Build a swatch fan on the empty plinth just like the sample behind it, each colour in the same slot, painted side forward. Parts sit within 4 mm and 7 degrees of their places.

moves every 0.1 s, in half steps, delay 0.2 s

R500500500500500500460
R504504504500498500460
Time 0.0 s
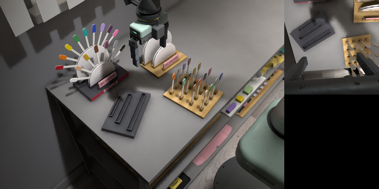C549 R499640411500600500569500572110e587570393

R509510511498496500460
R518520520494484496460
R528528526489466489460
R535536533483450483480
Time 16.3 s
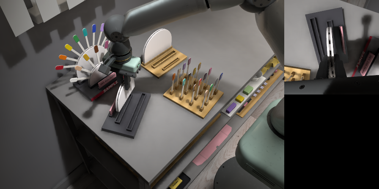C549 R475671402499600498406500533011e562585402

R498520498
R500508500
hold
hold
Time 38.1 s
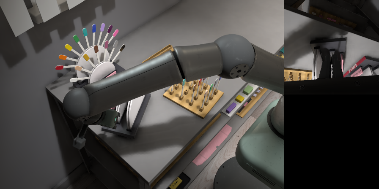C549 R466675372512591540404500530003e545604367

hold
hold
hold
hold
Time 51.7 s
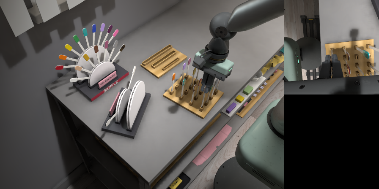C549 R544662399490599489428500569003e626563385

R474418522509574483500
R463434531508582481500
R451458538506584478500
R442478541504584478500
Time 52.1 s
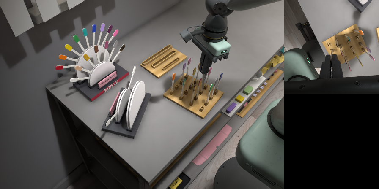C549 R537645405499600499476501597003e624563384

R436496541500584478500
R436504541496584480500
R434508541494584481500
R435508539491586483500e399530530
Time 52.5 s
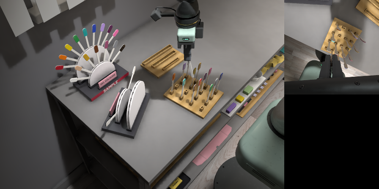C549 R523644414514599493539500592003e602565390

R433508538487586483500
R431508536483584487500
R431508538481584490500
R429508536481584492500
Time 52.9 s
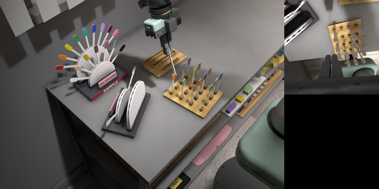C549 R508646422516595473587500549003e581573398

R423514536480582494500
R419520531480580498500
R424532518484568503500
R432544500488552503500
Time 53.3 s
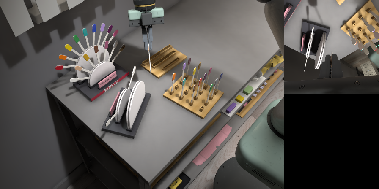C549 R491649429497589455600499491003e569581407

R451550484492532503500
R472546474498516504500
R488530477
R495516486500500500500
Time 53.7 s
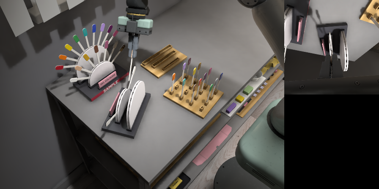C549 R482659426485587452595500470003e565585408

R499508494
hold
hold
hold
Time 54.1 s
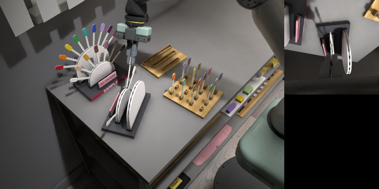C549 R481661424485586452595500470003e564585407

R500502498
R500504496
R498506496
R499508494
R499508494
R499508492
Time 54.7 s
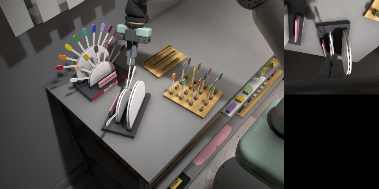C549 R481662423485586452596500470003e564585407

R499510492
R499510494
R497508494
R497508494
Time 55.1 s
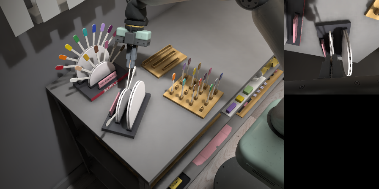C549 R481664422485586452596500470003e564585406

R499508492
R499508494
R498506496
R498504498500500500519
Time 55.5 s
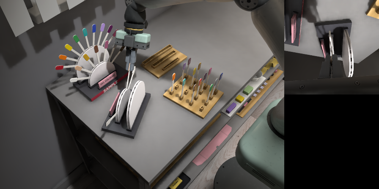C549 R481665420485587452596500470003e563585406

hold
hold
hold
hold
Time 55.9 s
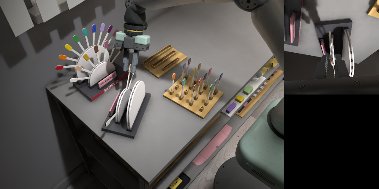C549 R480666420485587452596500470022e563586406

hold
R503490506
R507476513
R514456525504502498500
R521442534510504497500
R541438534521508494500
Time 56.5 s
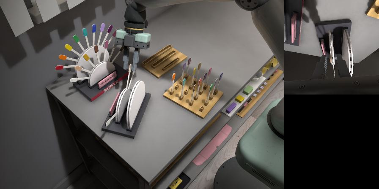C549 R482661423485587453595500470022e565584406

R562448527529512488500
R585468513535514485500
R600492500540516483500
R609508487544516480500
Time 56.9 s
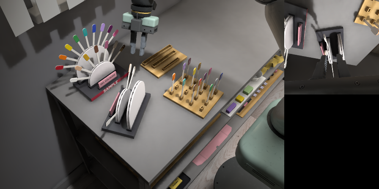C549 R495650429489596473592500462022e577575399

R612516481544516478500
R612518475544518476500
R615516472542518473500
R613516469541518471500
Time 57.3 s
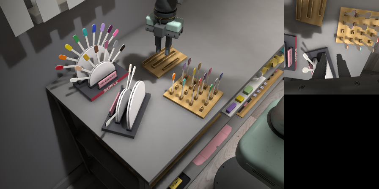C549 R516652426501600501588500452022e597566388

R613518467541518471500
R607520465534514475500
R597522466524510482500
R577528472513506489500
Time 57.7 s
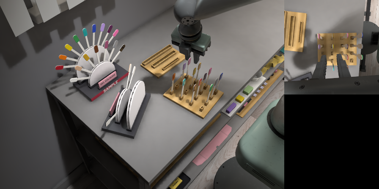C549 R543657418524592532580500440022e610564386

R556532477504504494500
R531530487
R512522495500500498500
R502514498
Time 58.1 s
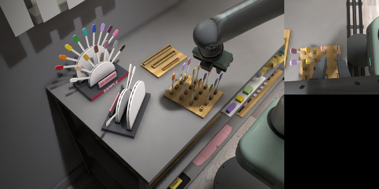C549 R556663414529589537578501437022e616563386

hold
hold
hold
R498510500
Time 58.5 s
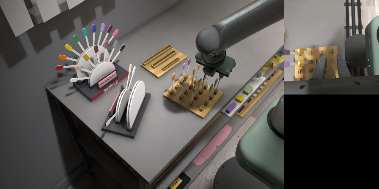C549 R556665414529588537578500437022e615563386

R498522498
R498538498
R500548500
R500540500
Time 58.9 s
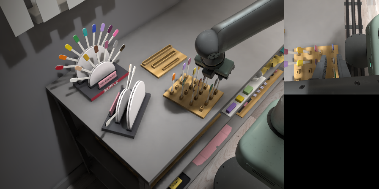C549 R556669413529588537578500437022e611563385

R500524500
R500510500
R500504500500500500478
hold
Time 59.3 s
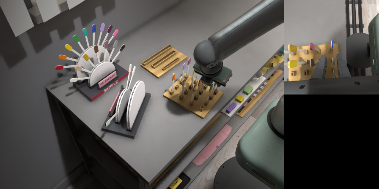C549 R556675413530588537578500437022e606564385

hold
hold
R500498500
R500488500
R500474500
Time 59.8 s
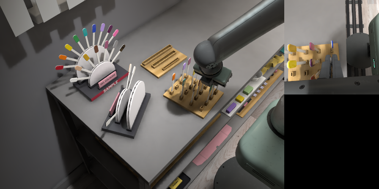C549 R556675413530588537578500437003e607564385

R498450500
R494428499
R486408501498496500500
R472398500498486502500
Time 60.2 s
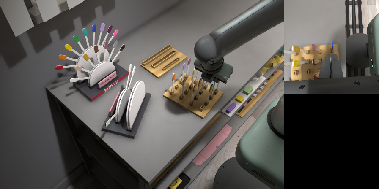C549 R556667413529588537578500437003e614563386

R450402500496466504500
R430414498492444503500
R418438497488428503500
R414458497486420505500
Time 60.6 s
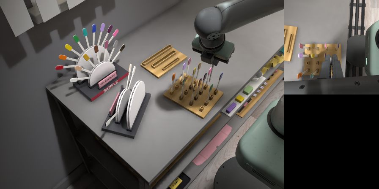C549 R547646413520590538588500453003e621563387

R410476494484418503500
R410486492482418500500
R413492489484416497500
R415496483484416495500
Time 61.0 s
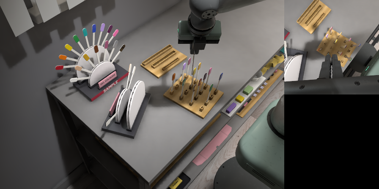C549 R528638412497595532599499511003e617563387

R416498475485416493500
R420500469487416491500
R425502464489416489500e423514483
R427504458491416487500
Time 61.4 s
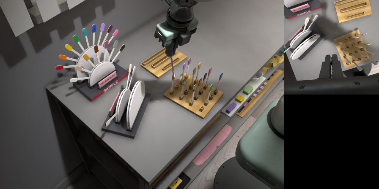C549 R508637406487598513568500573003e604564385

R432506450493416485500
R438508451495416484500
R440510447499416484500
R442512445501416484500
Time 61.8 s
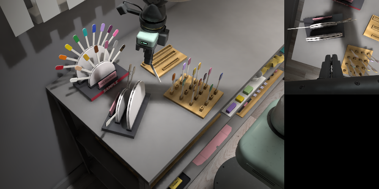C549 R494637398493600501519500598003e585570382

R449512443503416484500
R451514442505418486500
R451516442509418487500
R447520443511418487500
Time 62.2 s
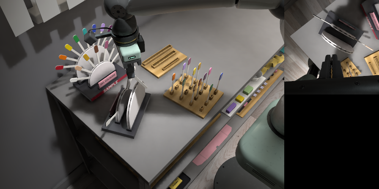C549 R481640383505600503450500586003e568579380

R444530447511424491500
R448542451511434493500
R458552470508452497500
R472562494506468499500
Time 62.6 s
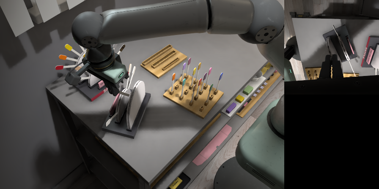C549 R469647372508598516411500545003e554591374

R489556515502482500500e494508496
R500548524500492500500
R506530521
R505516514
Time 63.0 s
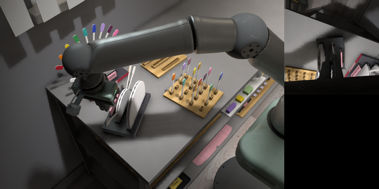C549 R466659373507598519405500530003e552594373

R501506506
hold
hold
hold
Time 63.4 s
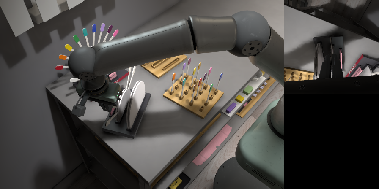C549 R466661375506598519405500530003e552593374

R500502500
R500504502
R502506504
R501508506
R501508508
R501508508
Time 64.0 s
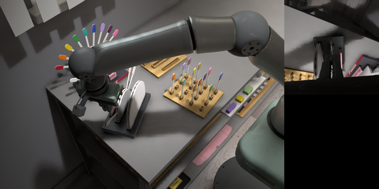C549 R467662376506598519405500530003e552593374

R503508506
R503510506
R501510508
R501508508
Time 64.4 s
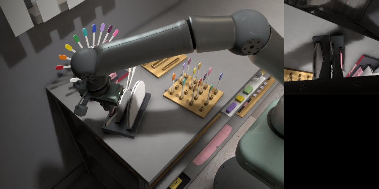C549 R467664377506598519405500530003e552593374

R501508506
R503508506
R502506504
R500502502500500500519
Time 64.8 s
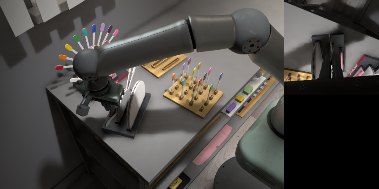C549 R467666379506598519405500530003e553593375

hold
hold
hold
hold
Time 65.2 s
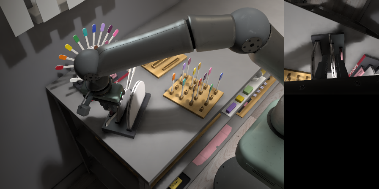C549 R468667379506598519405500530022e552593375

hold
R500490498
R502478500
R511468517
R519466540
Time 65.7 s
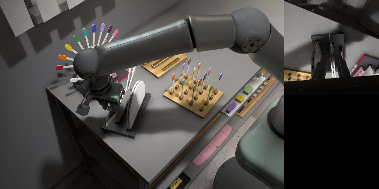C549 R468663380506598519405500530022e553592375

R533468567496504502500
R543472586492508503500
R557478591490512503500
R567486584486514505500
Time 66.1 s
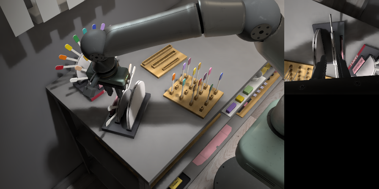C549 R476657395505599515406500534022e560585382

R580492575485516507500
R589494568485516507500
R593498558485516507500
R598502552485518507500
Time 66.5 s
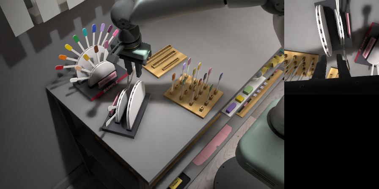C549 R491655410502600505410500543022e576574390

R603502545485518509500
R603504543485516509500
R603506541485516509500
R601510541487514507500
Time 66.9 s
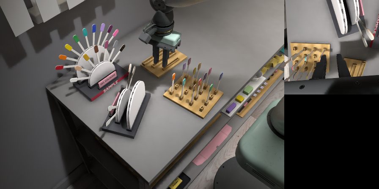C549 R516656422494600493417499556022e595567393

R601514539492512505500
R595518536494508503500
R576524528496504502500
R554530523
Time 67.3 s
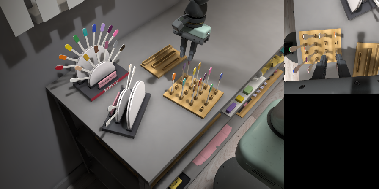C549 R535659429489599487422500562022e610564391

R529528512
R512522505
R502514502
hold
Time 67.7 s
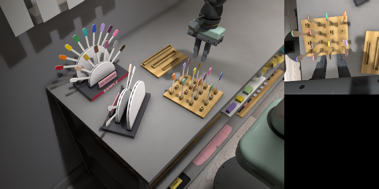C549 R543665432489598486422500563022e612564391

hold
hold
R500510498
R498522498
R498536500
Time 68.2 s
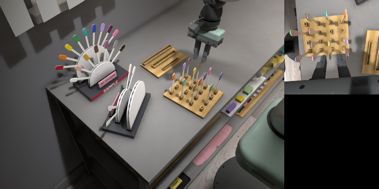C549 R543666432489599486422500563022e611564392

R500544500
R500536500
R500522500
R500512500
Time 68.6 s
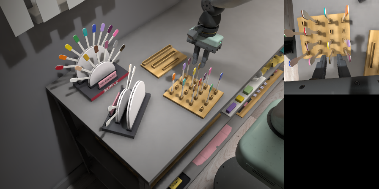C549 R543674432489599486422500563022e607564394

R500504500500500500478
R500500500
hold
hold
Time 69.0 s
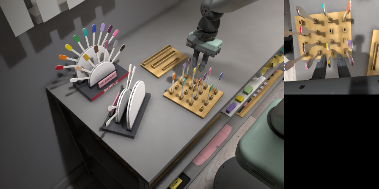C549 R543676432489598486422500563003e606565394

R500498500
R500488500
R500474500
R498452500502504500500
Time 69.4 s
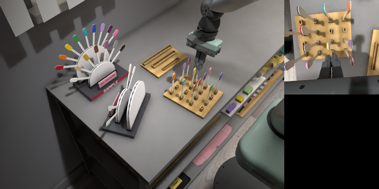C549 R543675432489599486422500563003e607565394

R496432500502512500500
R490416499502534496500
R480412500502558494500
R468422497505574492500
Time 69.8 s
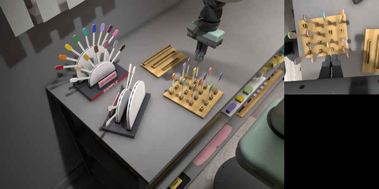C549 R542661432489599489431500572003e614563390

R460436495505582490500
R447454489503584490500
R439468487501586490500
R433480484499586490500
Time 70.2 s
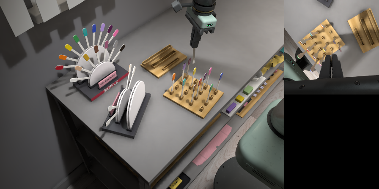C549 R533646431492600499483500599003e614563389

R431486484497584490500
R429490484495584490500e425514512
R429492482495586492500e423518508
R427494480495584494500e425522506
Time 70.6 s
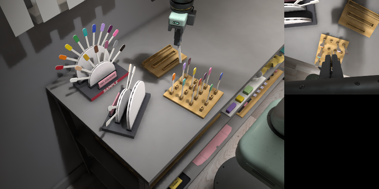C549 R518642427500600500546500589003e599566392

R427496482493584493500
R425498482490584495500
R425500482490584497500
R425504482490584499500
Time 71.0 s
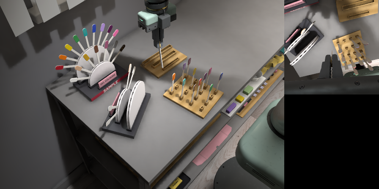C549 R500641422503600492593500537003e583571393

R424512478490582499500
R426524474490570501500
R432538472492554501500
R454544476496534502500
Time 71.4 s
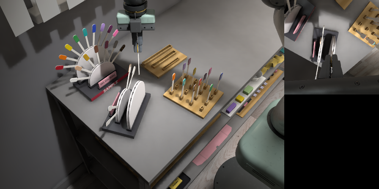C549 R483645417497599484598500481003e570578394

R475546482500516502500
R491532487
R497520492
hold
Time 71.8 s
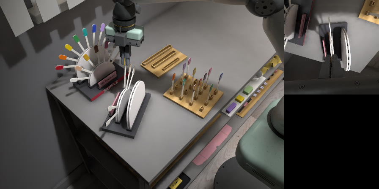C549 R478653414495599484595500470003e566581393

R500502500
R500500500
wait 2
R500504500
R500506500
